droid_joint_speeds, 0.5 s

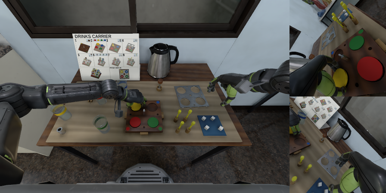R joints 76 87 -69 133 74 -64 35, 391 -298 217, 1 0 -100, 97 25 1, 60, tips 15 9 124, 24 84 125, 6 84 125, -10 41 66, -22 39 59. L joints 75 39 -98 106 64 -40 -3, 456 46 48, 19 6 -98, -26 97 1, 51, tips 15 -13 124, 23 -78 125, 6 -79 125, -10 -43 56, -22 -42 51. Torso joints 383. Base. Head 0 52. Camera 97 -1 586, 62 0 -78, 0 -100 0

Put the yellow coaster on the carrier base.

[0.00, 0.00, 0.00, 0.00, 0.00, 0.00, 0.00, 0.38, 0.000, 0.000, 0.000, 0.000, 0.000, 0.000, 0.000, 0.000, 0.000, 0.000, 0.000, 0.000, 0.000, 0.000, 0.000, 0.00, 0.00, 0.00, 0.00, 0.00, 0.00, 0.00, 0.38, -0.001, 0.041, 0.004, 0.002, -0.023, 0.001, 0.000, -0.028, 0.004, 0.000, 0.000, 0.000, 0.000, 0.000, 0.000, 0.000, 0.000, 0.000, 0.000, 0.00, 0.00]
